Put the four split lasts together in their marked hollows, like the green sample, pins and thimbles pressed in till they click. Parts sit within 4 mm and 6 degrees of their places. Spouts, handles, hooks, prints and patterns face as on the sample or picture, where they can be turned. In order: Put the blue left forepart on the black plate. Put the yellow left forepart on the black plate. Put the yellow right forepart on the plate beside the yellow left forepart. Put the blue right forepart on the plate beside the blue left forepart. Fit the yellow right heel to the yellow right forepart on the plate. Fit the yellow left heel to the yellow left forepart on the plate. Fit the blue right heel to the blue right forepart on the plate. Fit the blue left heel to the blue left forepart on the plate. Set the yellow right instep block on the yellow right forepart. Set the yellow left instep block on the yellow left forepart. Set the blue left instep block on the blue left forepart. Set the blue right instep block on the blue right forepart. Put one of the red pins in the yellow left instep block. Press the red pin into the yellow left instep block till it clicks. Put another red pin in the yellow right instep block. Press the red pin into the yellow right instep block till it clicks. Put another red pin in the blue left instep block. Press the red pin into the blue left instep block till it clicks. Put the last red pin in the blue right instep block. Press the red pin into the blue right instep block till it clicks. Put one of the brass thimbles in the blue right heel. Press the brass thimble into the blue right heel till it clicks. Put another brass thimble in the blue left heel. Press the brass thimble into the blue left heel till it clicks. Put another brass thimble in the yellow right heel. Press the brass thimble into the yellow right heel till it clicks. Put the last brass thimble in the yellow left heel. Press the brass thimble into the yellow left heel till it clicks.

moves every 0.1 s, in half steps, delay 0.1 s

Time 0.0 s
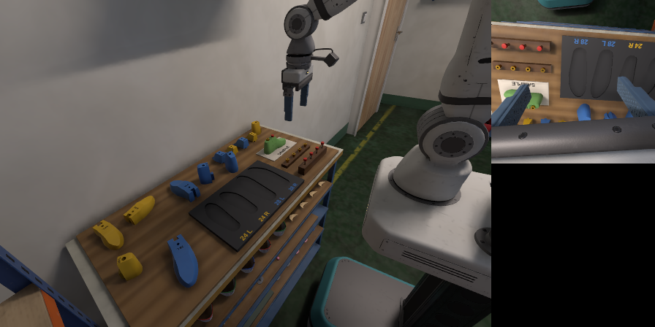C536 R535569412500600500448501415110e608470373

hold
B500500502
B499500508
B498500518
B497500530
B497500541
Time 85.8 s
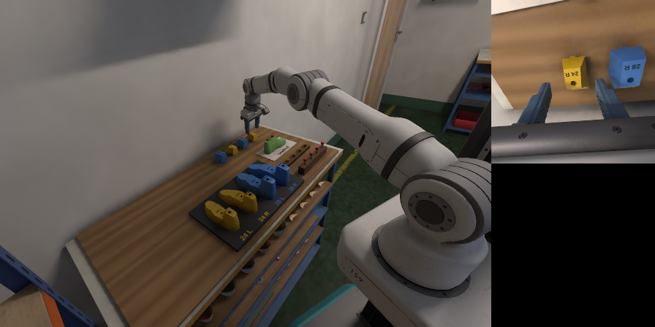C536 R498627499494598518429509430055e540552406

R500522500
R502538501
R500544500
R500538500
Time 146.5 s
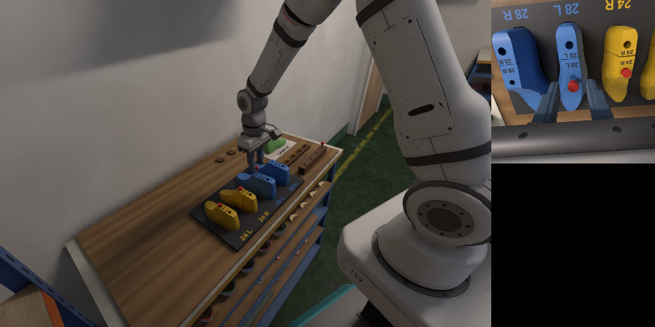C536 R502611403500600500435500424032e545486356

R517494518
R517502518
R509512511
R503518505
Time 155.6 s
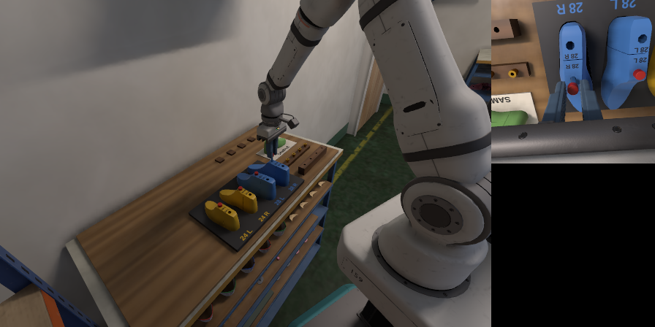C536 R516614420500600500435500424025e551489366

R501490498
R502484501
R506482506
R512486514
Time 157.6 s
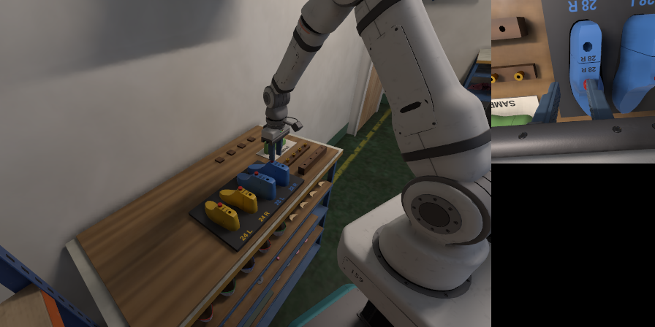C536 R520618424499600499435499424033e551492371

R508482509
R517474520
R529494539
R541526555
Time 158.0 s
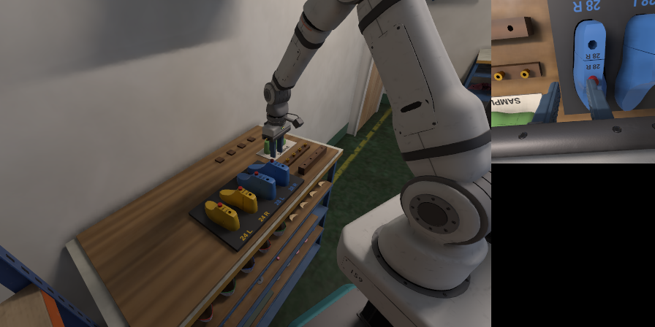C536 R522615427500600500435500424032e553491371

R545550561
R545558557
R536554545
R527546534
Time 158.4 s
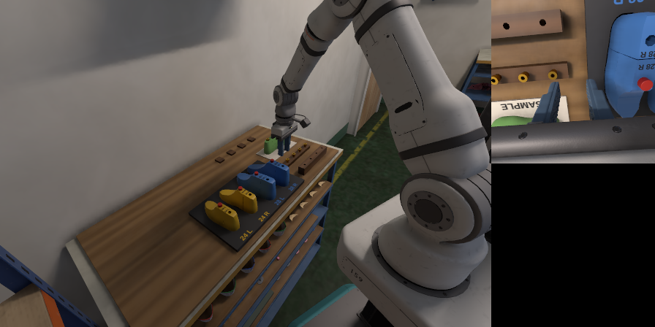C536 R531625440500600500435500424032e555500383

R517532520
R508520509
R503510503
hold
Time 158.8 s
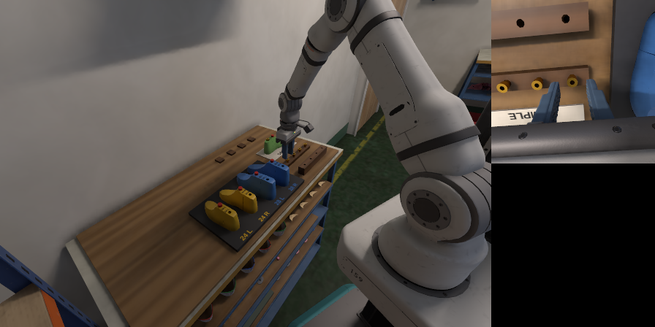C536 R534632444500600500435500424032e556504387

hold
hold
hold
R497510501
R497518501
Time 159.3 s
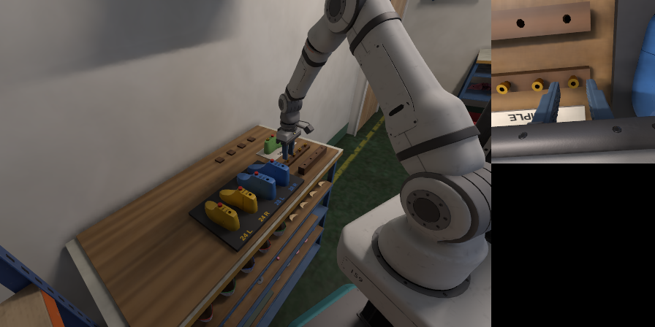C536 R535632444500600500435500424032e556504387

R498522499
R500518500
R501510498
hold
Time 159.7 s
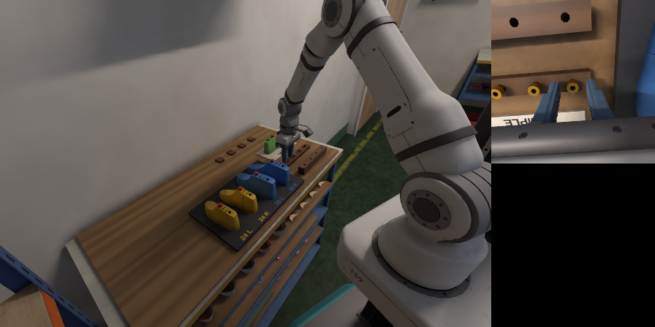C536 R534636444500600500435500424032e555506389

R500500500
hold
R500500500501500498467
hold
hold
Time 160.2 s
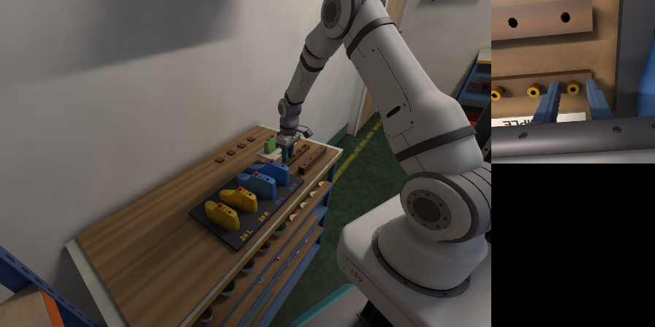C536 R534636444501600500435501424032e555506389

hold
hold
hold
R500498500
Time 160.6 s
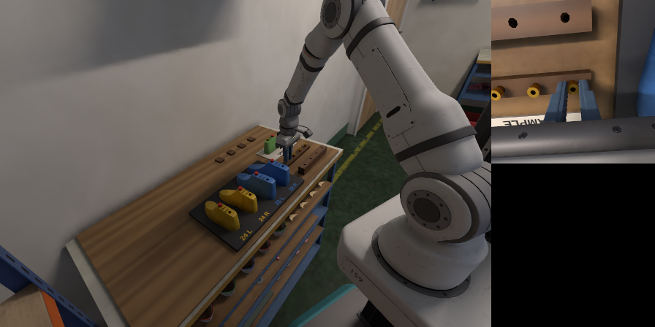C536 R534636444501600500435501424013e555506389

R500490500
R500480500
R497466495
R494454485
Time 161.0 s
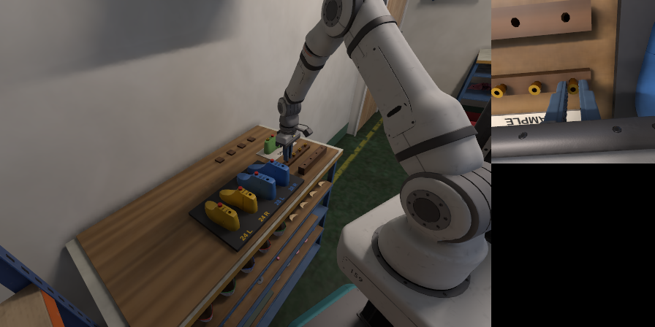C536 R534633444501600500435501424013e555504387

R488442465
R483438442
R478436426
R474440418497500501500
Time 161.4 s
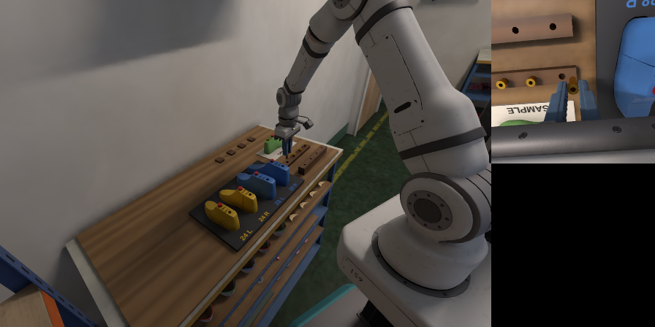C536 R532621435501600501435501424013e556493375

R475448422
R478458432
R483472444
R486482453
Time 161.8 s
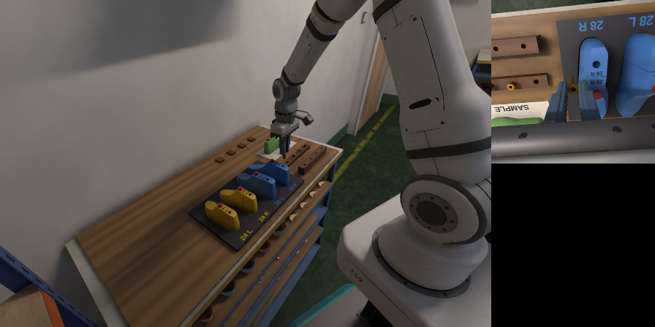C536 R527611419500600500435500424013e557484362

R491492470
R495500484
R498504493
hold
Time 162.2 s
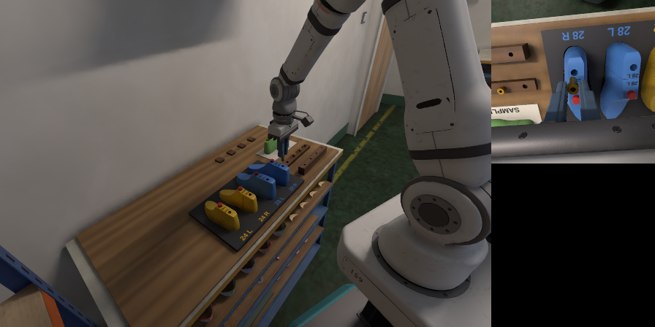C536 R525609413500600500435500424013e557483359

hold
hold
R500508500
R501518498
R501522498
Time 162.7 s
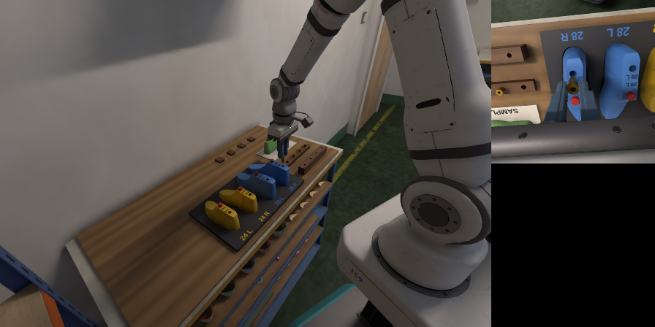C536 R525611413500600500435500424013e556484360

R501522498
R500520500
R500518500
R500518500
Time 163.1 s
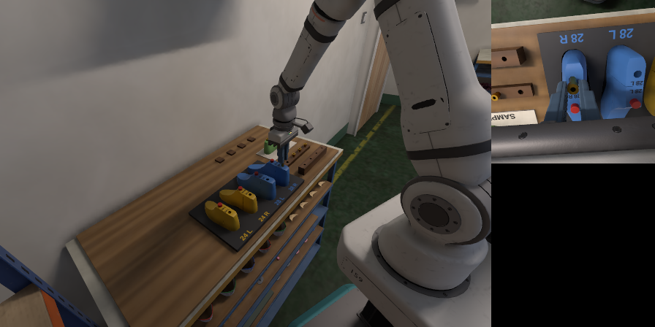C536 R525615412500600500435500424013e555485363

R500516500
R500516500
R500514500
hold
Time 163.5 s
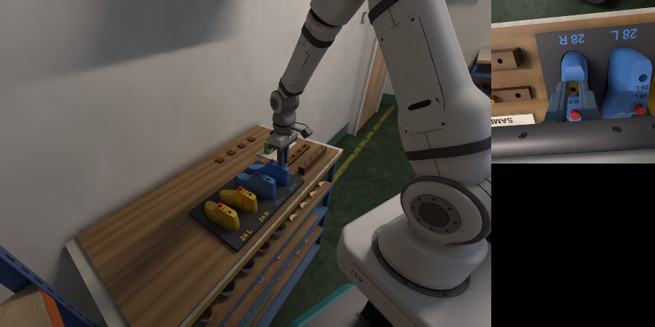C536 R525619412500600500435500424013e553487365

hold
R501500498500500500520
hold
R500500500
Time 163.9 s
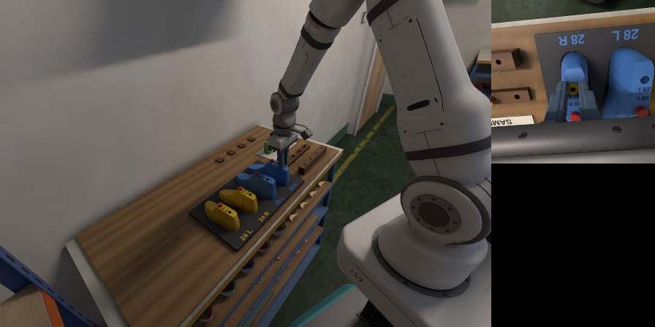C536 R525619412500600500435500424020e553487365

R500498500
R500490500
R501484503
R509486511
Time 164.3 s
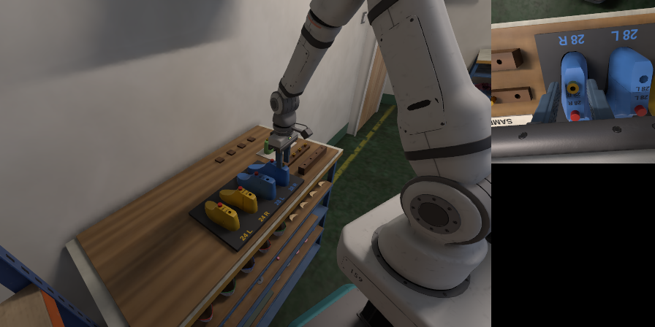C536 R525618412500600500435500424033e554486364

R515492518
R517500520
R513508517
R508516509
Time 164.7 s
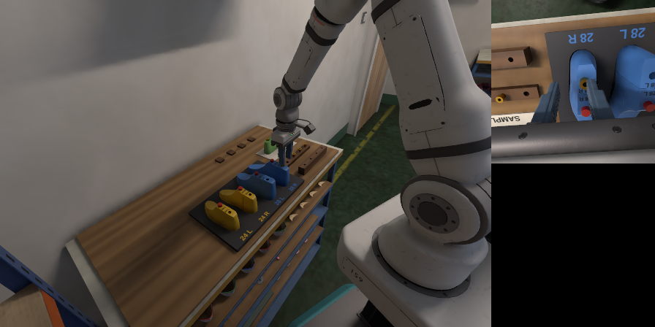C536 R528618416500600499435500424033e556487366

R503520503
R503520499
R503526499
hold
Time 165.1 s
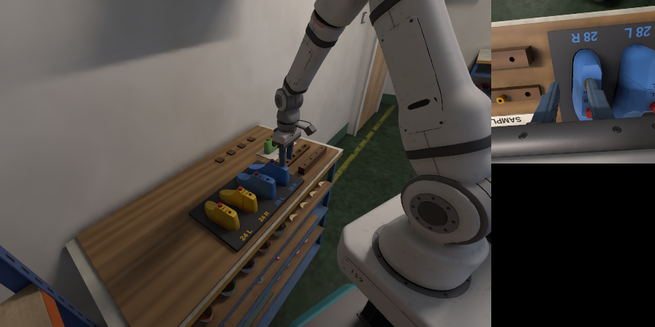C536 R529619417499600499435499424034e555488367

hold
R503514499
R503502499
R507486511
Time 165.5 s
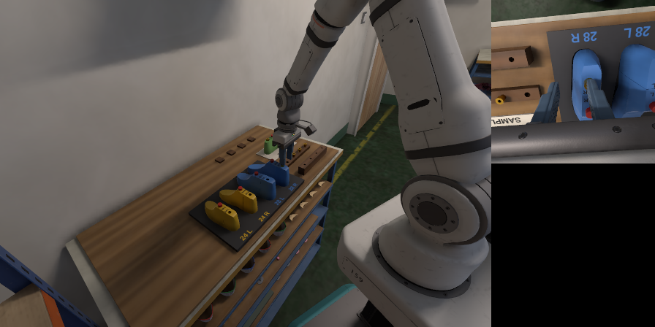C536 R529618417499600499435498424034e556488367

R512474527
R522482555
R531504579
R536526596
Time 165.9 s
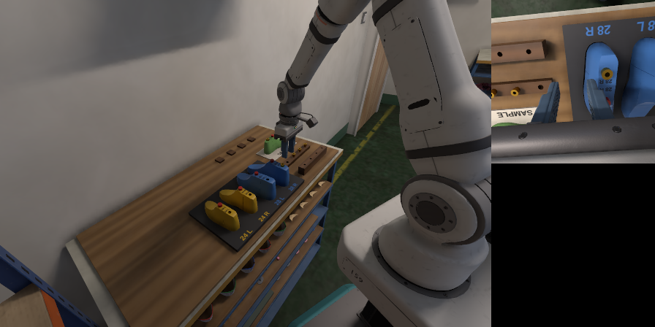C536 R533616428500600499435499424033e558489371

R537538600
R535544591
R530546577
R523544558
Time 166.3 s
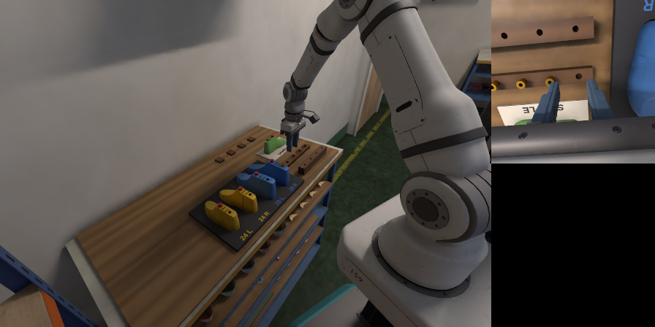C536 R540625447500600499435499424033e560501386

R516538541503500499500
R510528522
R503520509
hold
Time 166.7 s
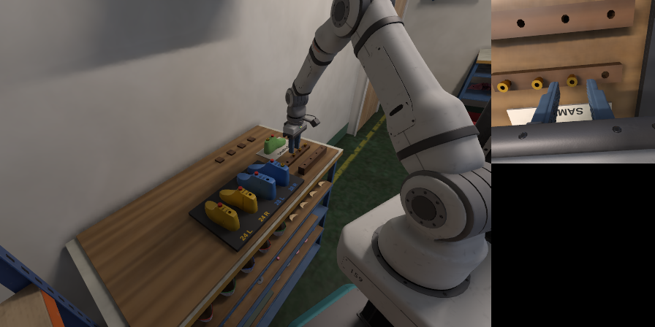C536 R543631453501600500435500424033e560507391

hold
hold
R500510500
R500520500
R500524500
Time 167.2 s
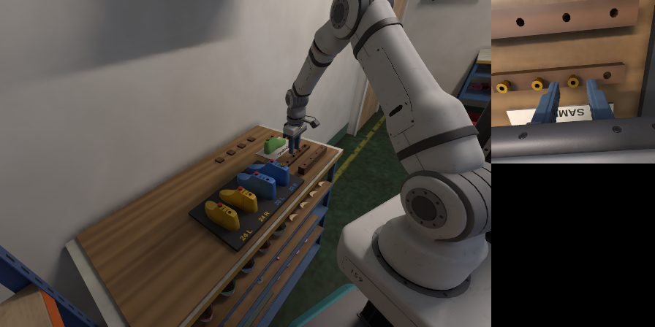C536 R543633453501600500435500424033e560508392

R501518498
R500510500
hold
hold
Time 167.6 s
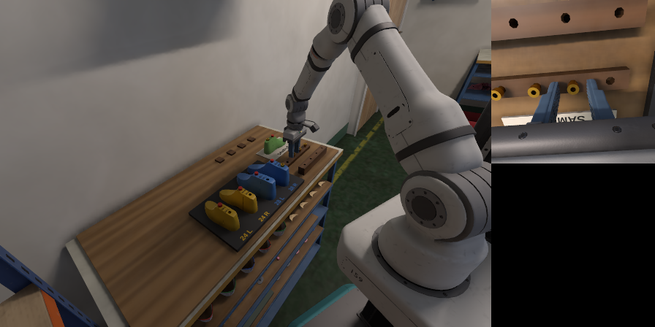C536 R543636453501600500435500424033e560510393

hold
R499498497500500500466
hold
R500500500
hold
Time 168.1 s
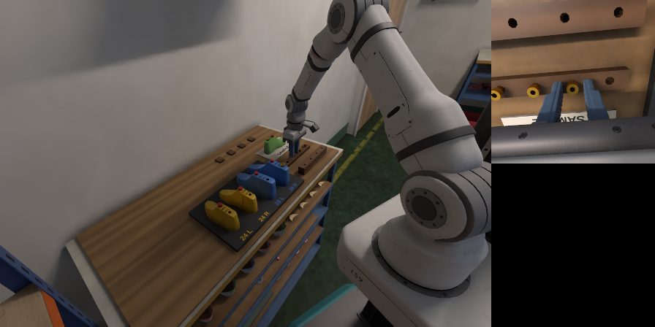C536 R542636453501600500435500424017e560510393

hold
hold
R500494500
R500484500
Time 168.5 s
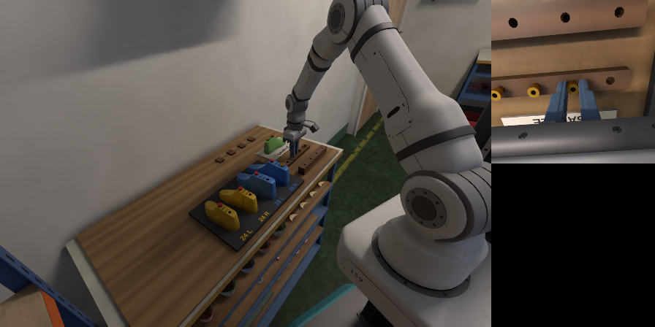C536 R543636453501600500435500424013e560509393

R497466495
R492448487
R480436466
R465434438
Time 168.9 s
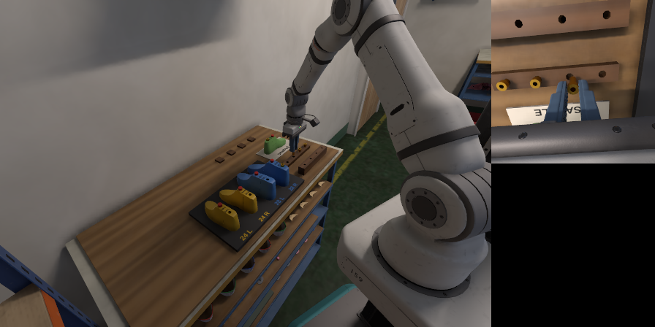C536 R541626450501600500435501424013e560502387

R453438417
R446444407
R443452404
R442458401
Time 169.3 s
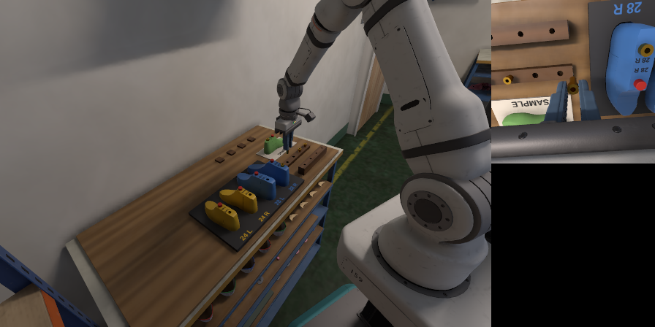C536 R530614431501600501435501424013e557490371

R442464399
R443470397
R444478402497500501500
R449486412
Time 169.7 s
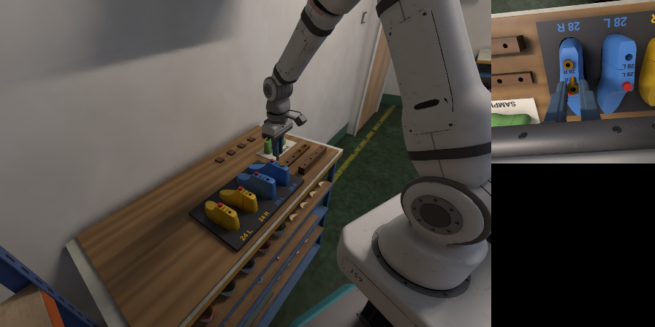C536 R518607409501600501435501424013e554482356

R456496427
R466506443
R477512461
R488516479
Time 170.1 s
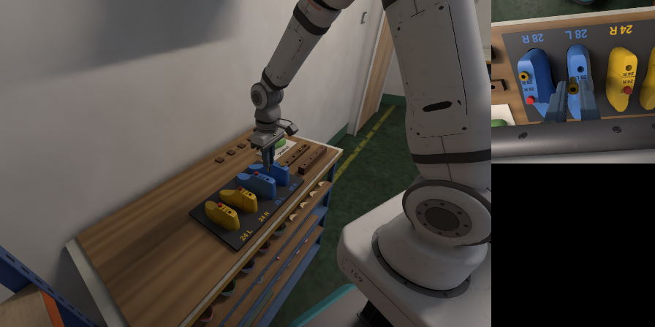C536 R511608396500600500435500424013e552481350

R497514491
R499506497
hold
hold
hold
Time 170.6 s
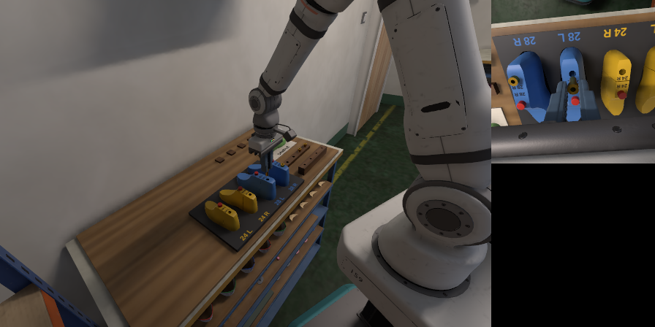C536 R510610395500600500435500424013e550481351

R502510501
R503518499
R503522499
R503520499
